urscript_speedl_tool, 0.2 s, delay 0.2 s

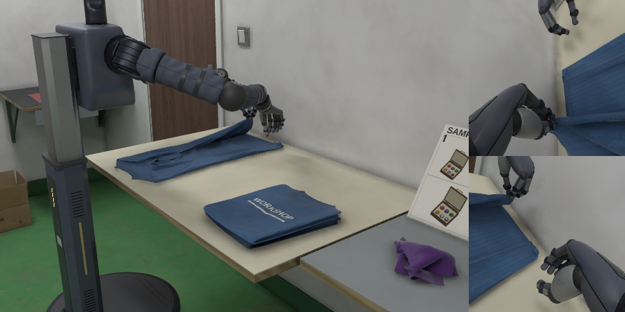R 129 581 2011, 7 99 12, 49 -14 86, 18, tips 15 30 124, 21 63 125, 4 63 125, -13 64 122, -27 65 109. L 57 583 2252, 23 96 17, -85 12 51, 0, tips 15 -37 126, 21 -51 126, 4 -51 126, -13 -47 122, -28 -49 110. Base. Camera 1489, -1 32 95, 100 2 0

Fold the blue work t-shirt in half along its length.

speedl(in_tool([0.000, 0.000, 0.000, 0.00, 0.00, 0.00]), a=5) # right
rq_move(207) # right
set_thumb([0.000, 0.000, 0.000]) # right
set_index([0.000, 0.000, 0.000]) # right
set_middle([0.000, 0.000, 0.000]) # right
set_ring([0.000, 0.000, 0.000]) # right
set_little([0.000, 0.000, 0.000]) # right
speedl(in_tool([0.022, -0.034, 0.046, 0.01, -0.04, 0.11]), a=5) # left
rq_move(255) # left
set_thumb([0.000, 0.000, 0.000]) # left
set_index([0.000, 0.000, 0.000]) # left
set_middle([0.000, 0.000, 0.000]) # left
set_ring([0.000, 0.000, 0.000]) # left
set_little([0.000, 0.000, 0.000]) # left
set_base([0.000, 0.000, 0.00])
